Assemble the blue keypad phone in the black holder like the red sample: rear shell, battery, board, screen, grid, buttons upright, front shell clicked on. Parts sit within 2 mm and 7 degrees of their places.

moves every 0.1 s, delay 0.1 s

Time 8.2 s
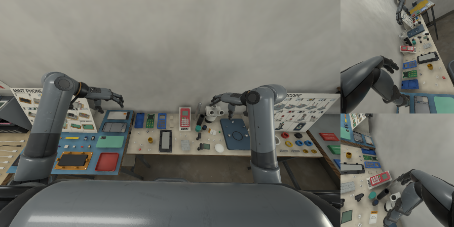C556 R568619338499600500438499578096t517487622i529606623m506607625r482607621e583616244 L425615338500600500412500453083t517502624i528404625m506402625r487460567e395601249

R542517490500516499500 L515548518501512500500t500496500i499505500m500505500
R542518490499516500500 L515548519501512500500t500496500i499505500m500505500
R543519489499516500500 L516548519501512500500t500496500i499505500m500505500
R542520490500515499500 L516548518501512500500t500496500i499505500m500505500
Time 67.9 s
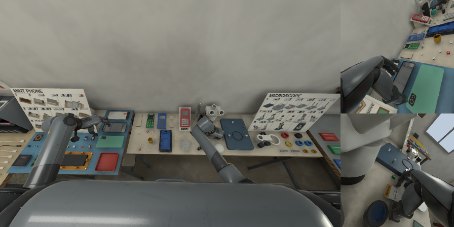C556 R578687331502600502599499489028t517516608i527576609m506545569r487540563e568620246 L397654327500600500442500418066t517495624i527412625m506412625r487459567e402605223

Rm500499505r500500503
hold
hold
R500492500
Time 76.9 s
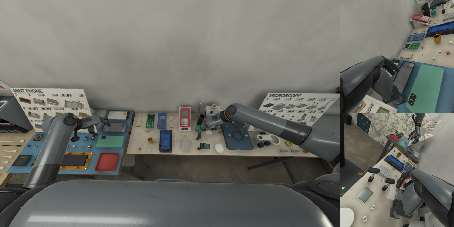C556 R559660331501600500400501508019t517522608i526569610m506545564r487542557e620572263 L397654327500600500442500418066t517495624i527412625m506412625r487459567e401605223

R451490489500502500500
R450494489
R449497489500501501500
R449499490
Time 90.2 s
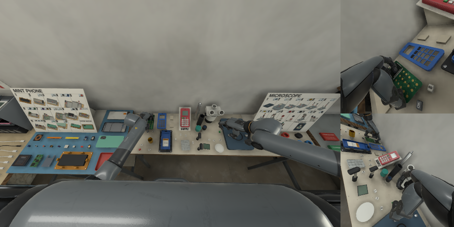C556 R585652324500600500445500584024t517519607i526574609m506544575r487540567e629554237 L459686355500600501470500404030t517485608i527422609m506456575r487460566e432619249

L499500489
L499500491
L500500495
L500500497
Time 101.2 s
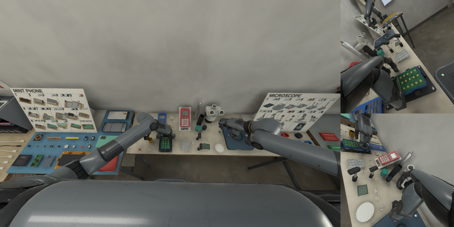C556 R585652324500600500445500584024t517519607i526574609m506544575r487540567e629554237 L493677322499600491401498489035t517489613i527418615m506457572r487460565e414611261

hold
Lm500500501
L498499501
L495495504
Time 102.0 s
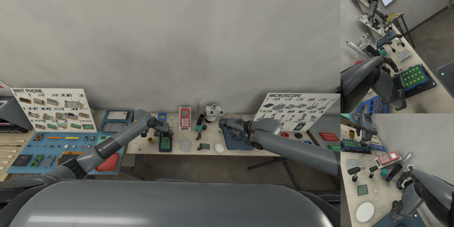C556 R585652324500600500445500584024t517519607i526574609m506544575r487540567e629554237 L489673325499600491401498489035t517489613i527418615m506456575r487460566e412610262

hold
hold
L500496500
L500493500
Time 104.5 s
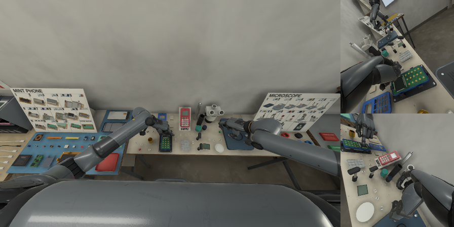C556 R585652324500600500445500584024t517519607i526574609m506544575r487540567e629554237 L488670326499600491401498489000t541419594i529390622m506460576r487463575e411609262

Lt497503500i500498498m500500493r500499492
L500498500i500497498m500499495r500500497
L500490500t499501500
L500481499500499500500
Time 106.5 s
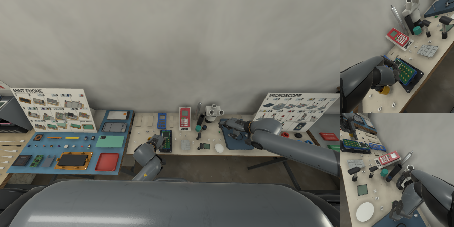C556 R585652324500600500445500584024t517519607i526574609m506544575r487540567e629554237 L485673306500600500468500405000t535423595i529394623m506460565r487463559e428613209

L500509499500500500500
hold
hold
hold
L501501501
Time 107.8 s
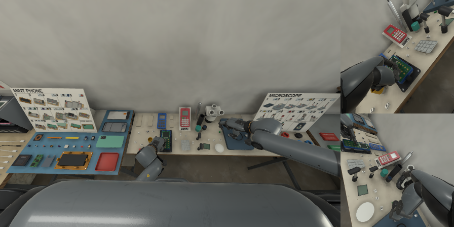C556 R585652324500600500445500584024t517519607i526574609m506544575r487540567e629554237 L486679306500600501468501405000t535423595i529393623m506460565r487463559e430614210

L500500500i501496496
Li500496497
Li500498497
Li500499499
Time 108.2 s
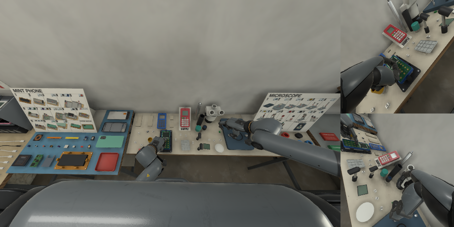C556 R585652324500600500445500584024t517519607i526574609m506544575r487540567e629554237 L486679306500600500468500405000t535423595i530390621m506460565r487463559e430614210

hold
L500500500i500500501
L499501500
L498501499
L497501498
L497501498
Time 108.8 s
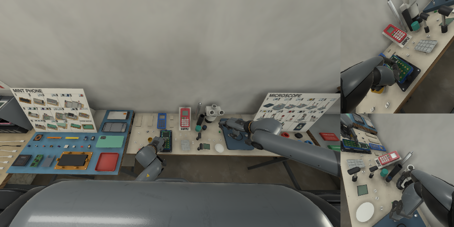C556 R585652324500600500445500584024t517519607i526574609m506544575r487540567e629554237 L485679306500600500468500405000t535423595i530389621m506460565r487463559e430614210

L497502498
L499502498
L501501498
L502501500i500501500
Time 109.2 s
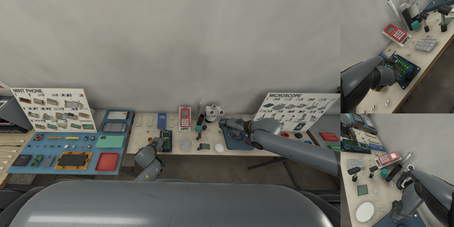C556 R585652324500600500445500584024t517519607i526574609m506544575r487540567e629554237 L485679305500600500468500405000t535423595i530389620m506460565r487463559e429613209

L502501502
L501501503
L499501502i500501500
L497501501
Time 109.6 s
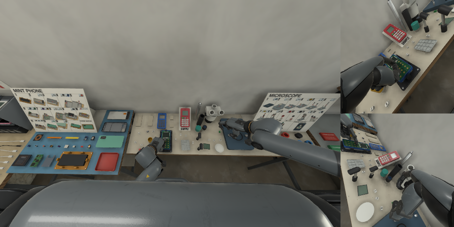C556 R585652324500600500445500584024t517519607i526574609m506544575r487540567e629554237 L485680305500600500468501405000t535423595i530390620m506460565r487463559e430614210

L497501500
L497500498
L499500498
L501501499i500502501
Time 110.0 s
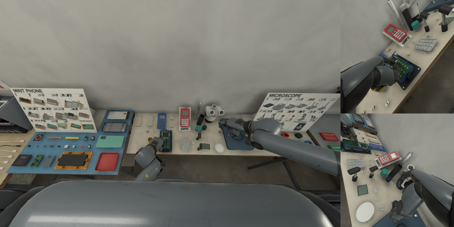C556 R585652324500600500445500584024t517519607i526574609m506544575r487540567e629554237 L484680305500600500468501405000t535423595i530389620m506460565r487463559e429613209

L502501500
hold
hold
L500496500
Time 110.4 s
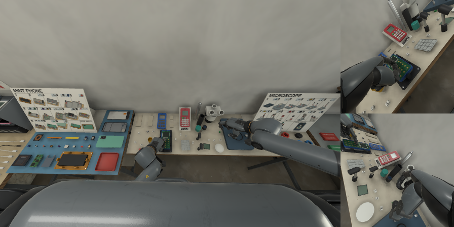C556 R585652324500600500445500584024t517519607i526574609m506544575r487540567e629554237 L485680305500600501468501405000t535423595i530390620m506460565r487463559e430613209

L498492499
L491493496
L483495492i500499500
L479497490
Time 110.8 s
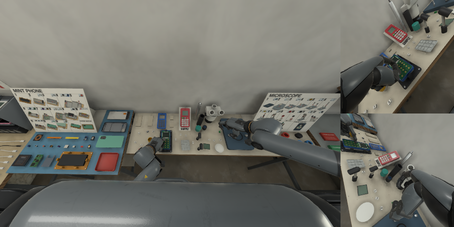C556 R585652324500600500445500584024t517519607i526574609m506544575r487540567e629554237 L484678305500600500468500405000t535423595i529391621m506460565r487463559e428613208

L480498490
L487498494
hold
hold
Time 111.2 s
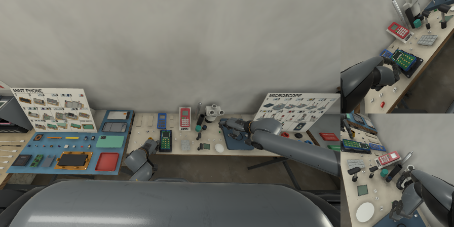C556 R585652324500600500445500584024t517519607i526574609m506544575r487540567e629554237 L475676301500600500468500405000t535423595i530390621m506460565r487463559e423609204

hold
R496504498500503500500t500498500i500502499 L498493500
R492509496500506500500 L494484501
R488515494500510500500i500502500 L483480505500501500500
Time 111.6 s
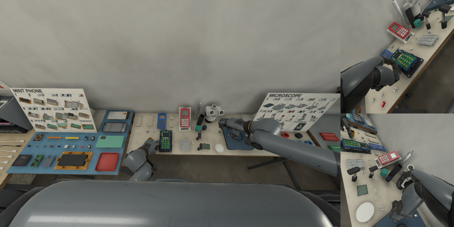C556 R584653323500600500446500584025t517518607i526574609m506544575r487540567e629555236 L475675300500600500468500405000t535423595i530390621m506460565r487463559e422608203

R485519493500513500500 L472481509500503501500
R483522492500515500500 L463484513500505500500
R481523491500517499500 L457487515500505500500
R480524491501518499500 L455489516500505500500
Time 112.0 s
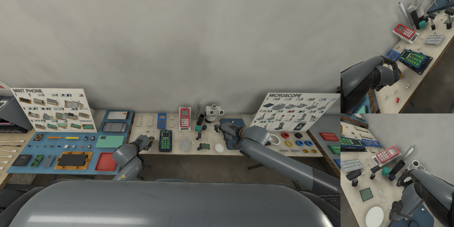C556 R578661321499600499463500593027t517517607i527576609m506544575r487540567e623575226 L463667304500600500464500407000t535423595i530390621m506460565r487463559e410604206

R480525491501518499500 L455490516500505500500
R481525491500517500500 L455490516500505500500
R481525491500517500500 L454490516500505500500
R483525492500515500500 L454491516500505500500
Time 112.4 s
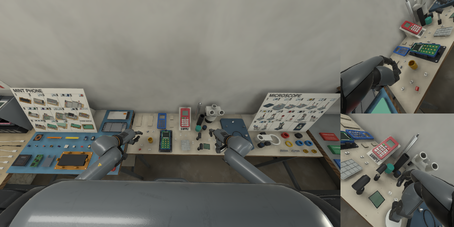C556 R570672317500600500489500599027t517517607i527576609m506544575r487540567e606596214 L444663311500600500457500410000t535423595i530390621m506460565r487463559e394594213

R486523493500511499500 L454492516500505500500
R492519496500506499500 L455491516500505500500
R497514499500503500500 L456491515499505500500
R499507500 L456491516499505500500
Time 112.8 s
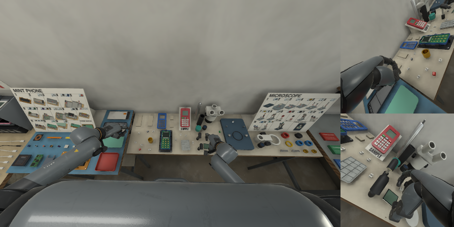C556 R565682313500600500506500600027t517517607i527576609m506544575r487540567e592606209 L424659318500600500450500413000t535423595i530390621m506460565r487463559e380576222

Re502499501 L457491515500505500500
R500500500 L461492513500504500500
L468493511500503500500
L478495508500502500500
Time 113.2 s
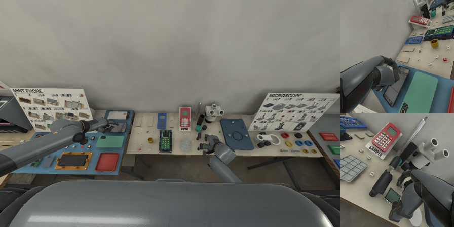C556 R564684313500600500508500600027t517517607i527576609m506544575r487540567e591607209 L406655324500600500445500417000t535423595i530390621m506460565r487463559e373556235

L487497504
L493498501499501500500
hold
L500501500500500500500
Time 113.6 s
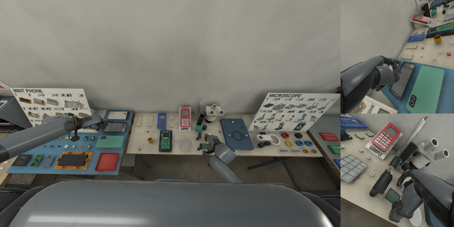C556 R564684313500600500508500600027t517517607i527576609m506544575r487540567e591607209 L397653327500600500442500418000t535423595i530390621m506460565r487463559e372553238

L501501500
hold
hold
R501502501501499500500
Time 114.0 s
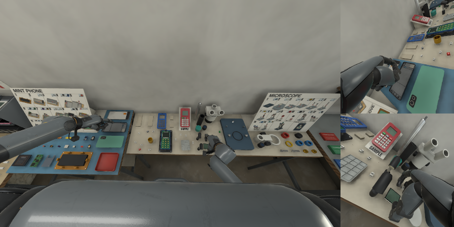C556 R564684313500600500508500600027t517517607i527576609m506544575r487540567e591607209 L397654327500600500442500418000t535423595i530390621m506460565r487463559e372553237

R501505501
R501506501
R500505501
R500505500
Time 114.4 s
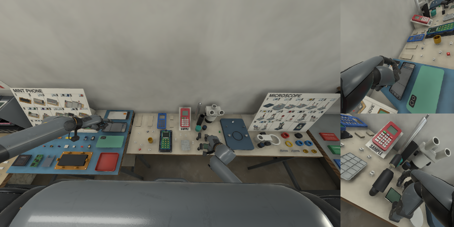C556 R564686314500600500507500600027t517517607i527576609m506544575r487540567e590607209 L397654327500600500442500418000t535423595i530390621m506460565r487463559e372553237

R500506499
R500506500
R500500500
hold
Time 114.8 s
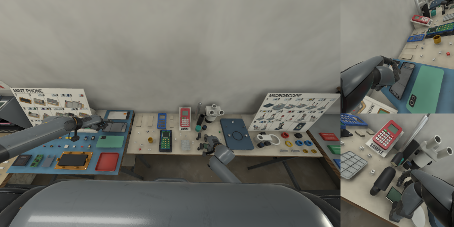C556 R564687314500600501507499600027t517517607i527576609m506544575r487540567e590608210 L398654327500600500442500418000t535423595i530390621m506460565r487463559e373553238

hold
hold
hold
hold
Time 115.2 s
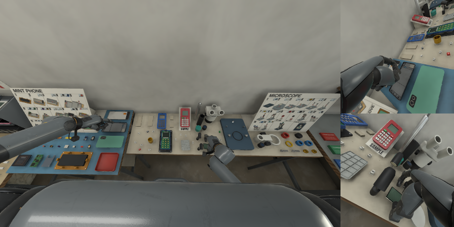C556 R564687314500600500507500600027t517517607i527576609m506544575r487540567e590608210 L397654327500600500442500418000t535423595i530390621m506460565r487463559e372553237

R500499500t501500501
hold
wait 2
R500500498
R499500497
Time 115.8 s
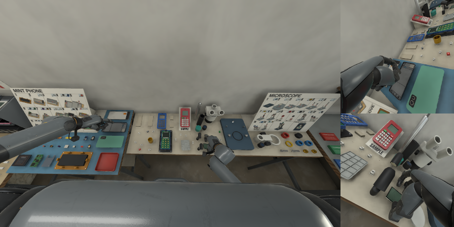C556 R564687314500600500507500600027t518517608i527576609m506544575r487540567e590608210 L397654327500600500442500418000t535423595i530390621m506460565r487463559e372553238

hold
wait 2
Rt499506500i499494500
Rt500512500i499489500
Rt500512500i499488500
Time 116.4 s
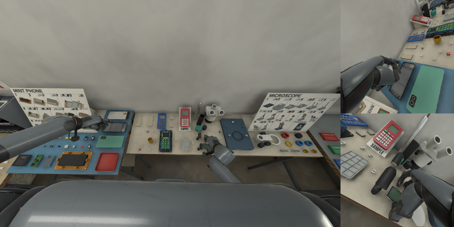C556 R564687313500600500507500600026t518517608i527575609m506544575r487540567e590607209 L397654327500600500442500418000t535423595i530390621m506460565r487463559e372553237

Ri499495499
Rt500505499i500501499
Rt500500499i500499500
Rt500493499i500496499m500500499r500500499
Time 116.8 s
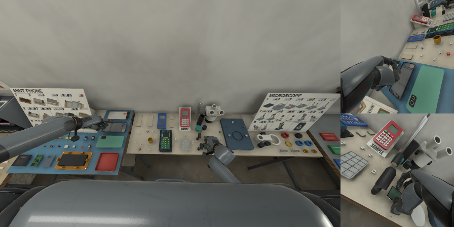C556 R564687313500600500507500600009t518529608i526566609m506544575r487540567e590607209 L397654327500600500442500418000t535423595i530390621m506460565r487463559e372553238

Rt500496499i499492498m500500497r500500497
Rt500502500i500497500m500499500r500500501
Rt500504500m500500501r500500501
Rt500504501
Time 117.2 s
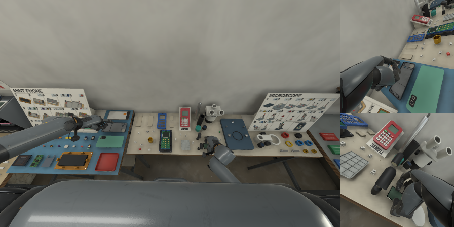C556 R564687313500600500507500600010t518526607i525560607m506544573r487540565e590607209 L397654327500600500442500418000t535423595i530390621m506460565r487463559e372553237

Rt500499500i500499500
Rt500501499i500497499m500500498r500500499
Rt500499500i500500501m500501500r500500501
Rt500502499i500499499m500500499r500500499
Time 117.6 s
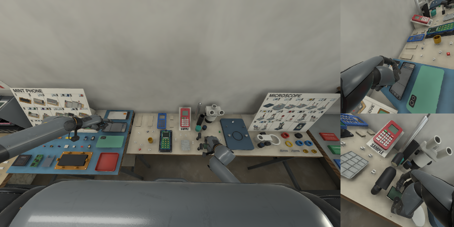C556 R564687313500600500507500600007t518529607i525560608m506544575r487540566e590607209 L397654327500600500442500418000t535423595i530390621m506460565r487463559e372553237

Rt499502501i500502501m500500501r500500501
hold
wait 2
Rt500494500i500506500
Rt500488500i501511500
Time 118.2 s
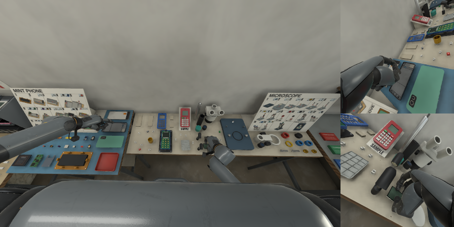C556 R564687313500600500507500600005t517531608i525562609m506544575r487540567e590607209 L397654327500600500442500418000t535423595i530390621m506460565r487463559e372553238

Rt501488499i501514500
Rt500490500
hold
hold
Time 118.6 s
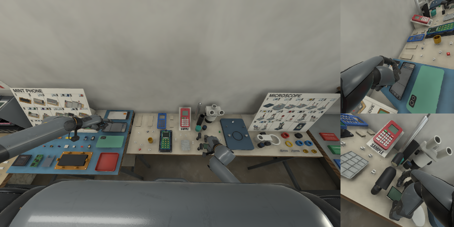C556 R564687313500600500507500600024t517519607i527575609m506544575r487540567e590607209 L397654327500600500442500418000t535423595i530390621m506460565r487463559e372553237

R500496500t500499500
R500489500
R500489499
hold
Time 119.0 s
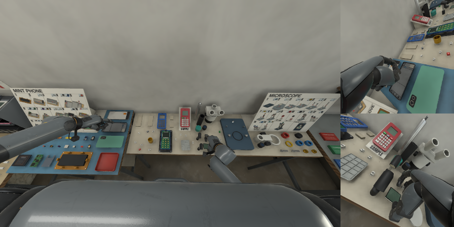C556 R564684313500600501507499600027t517517608i527576609m506544575r487540567e590607209 L397654327500600500442500418000t535423595i530390621m506460565r487463559e372553237

R500499500
hold
hold
R500501500500499500500
R500503501500498499500
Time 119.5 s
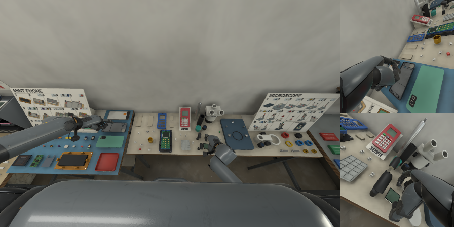C556 R564683313500600500506500600027t517517608i527576609m506544575r487540567e591606208 L397654327500600500442500418000t535423595i530390621m506460565r487463559e372553237

R500505502499498499500
R500506501
R500506500500499500500
R500506499
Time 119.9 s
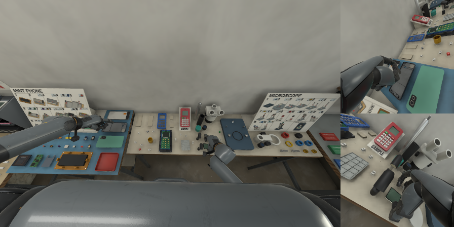C556 R564685313501600500504500600027t517517608i527576609m506544575r487540567e591607210 L397654327500600500442500418000t535423595i530390621m506460565r487463559e372553237

R500505499
R500505500
R500506500
R500506500
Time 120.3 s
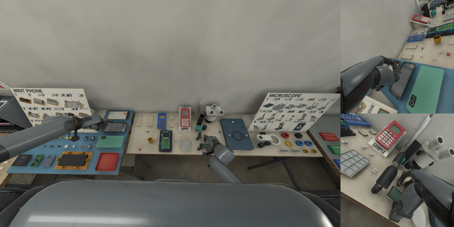C556 R564688314501600500504500600027t517517608i527576609m506544575r487540567e590607210 L397654327500600500442500418000t535423595i530390621m506460565r487463559e372553238

R500499500
R500499499
hold
hold
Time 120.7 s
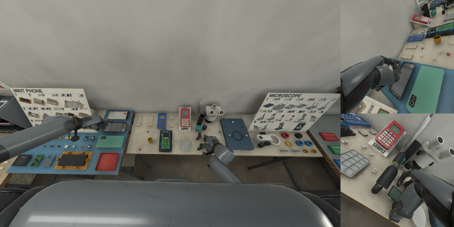C556 R564688313501600500504500600027t517517608i527576609m506544575r487540567e590607210 L397654327500600500442500418000t535423595i530390621m506460565r487463559e372553237

R500500500
hold
hold
R500499500
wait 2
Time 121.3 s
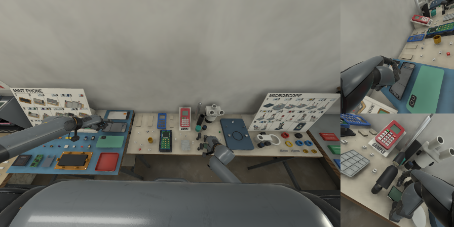C556 R564687314501600500504500600027t517517608i527576609m506544575r487540567e590607210 L397654327500600500442500418000t535423595i530390621m506460565r487463559e372553237

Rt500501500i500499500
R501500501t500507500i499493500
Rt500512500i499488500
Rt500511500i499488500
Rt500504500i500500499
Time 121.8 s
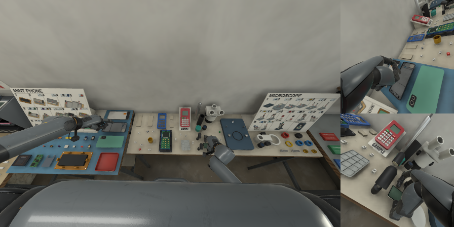C556 R564687314501600500504500600020t517521608i526571609m506544575r487540567e590607210 L397654327500600500442500418000t535423595i530390621m506460565r487463559e372553238

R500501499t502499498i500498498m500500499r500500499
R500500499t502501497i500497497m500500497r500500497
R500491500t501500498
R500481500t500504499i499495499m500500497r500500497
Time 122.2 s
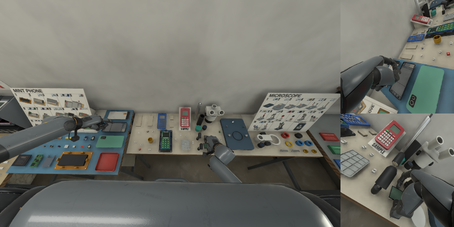C556 R564687314501600500504500600019t517521607i526570609m506544574r487540566e590607210 L397654327500600500442500418000t535423595i530390621m506460565r487463559e372553238

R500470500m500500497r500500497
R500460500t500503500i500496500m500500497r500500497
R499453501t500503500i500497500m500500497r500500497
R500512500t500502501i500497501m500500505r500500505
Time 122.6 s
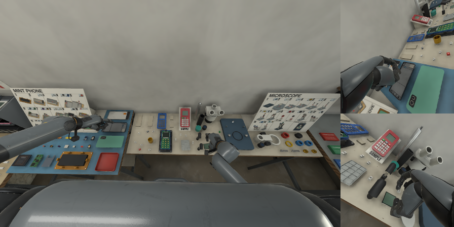C556 R564674314501600500504500600013t517525607i526565608m506544570r487540562e595604208 L397654327500600500442500418000t535423595i530390621m506460565r487463559e372553238

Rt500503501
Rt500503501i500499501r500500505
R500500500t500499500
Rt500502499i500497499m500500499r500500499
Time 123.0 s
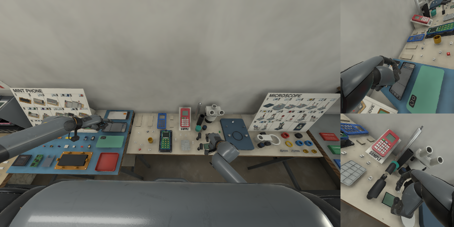C556 R564677314501600500504500600008t517528608i525562609m506544574r487540567e593605208 L397654327500600500442500418000t535423595i530390621m506460565r487463559e372553237

R500503499r500500498
R501511500t500498500i500503500r500500499
R502516500t500491502i501512501m500500501r500500501
R502515500t500488501i502516501
